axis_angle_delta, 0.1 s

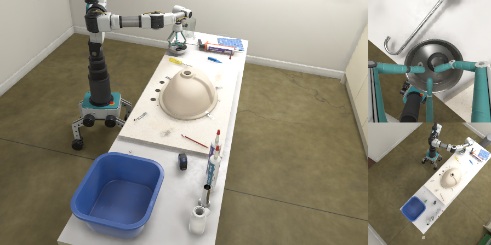R 602 140 26, 0 0 -100, 1 -100 0, 25, tips 0 -19 167, 16 9 168, -16 9 168. Base. Camera 467 -2176 1228, 8 76 -65, 100 -5 7

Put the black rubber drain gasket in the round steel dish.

position: -0.5 -0.3 3.8; rotation: 0.50 -0.87 0.00 2.2; gripper: 4.3; thumb: 0.0 -1.1 0.3; index: 0.9 0.6 0.3; middle: -1.0 0.6 0.3
base: 0.0 0.0 0.0
